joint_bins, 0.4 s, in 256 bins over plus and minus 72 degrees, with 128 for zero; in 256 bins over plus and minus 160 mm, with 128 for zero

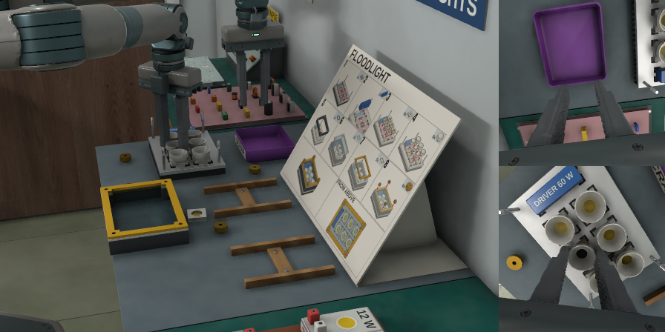R joints 98 -1 -100 86 -82 80 10, 558 132 52, 0 0 -100, 97 -25 0, 37. L joints 92 41 -86 84 -89 95 -17, 688 295 103, 0 0 -100, -87 -50 0, 37. Torso joints 649. Base. Camera 1112 -1188 657, -26 87 -42, 96 27 -2

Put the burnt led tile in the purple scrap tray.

130 129 130 128 130 130 128 67 128 128 128 128 128 128 128 73 128 128 128 128
